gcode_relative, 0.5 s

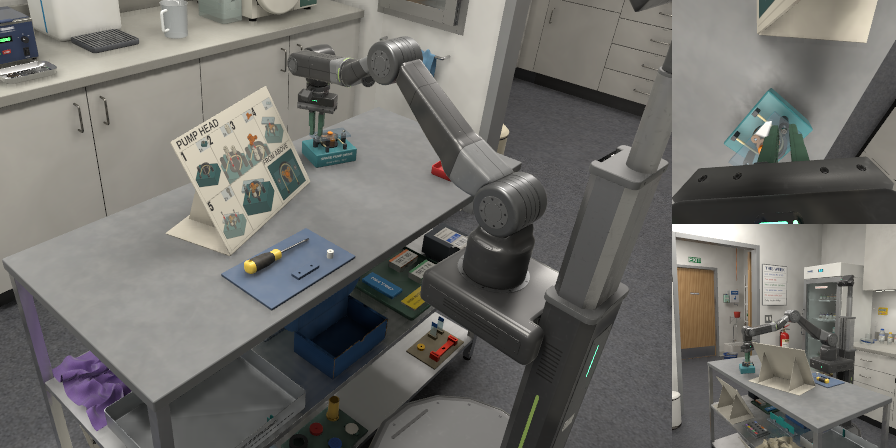R 787 -91 97, 0 0 -100, 86 51 0, 14. Base. Camera -496 1096 901, 59 -60 -54, -68 -73 6

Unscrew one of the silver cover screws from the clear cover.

G91 G1 X-0.8 Y-0.4 Z-0.3 A-0.2 B0.2 C-62.5 S13.8
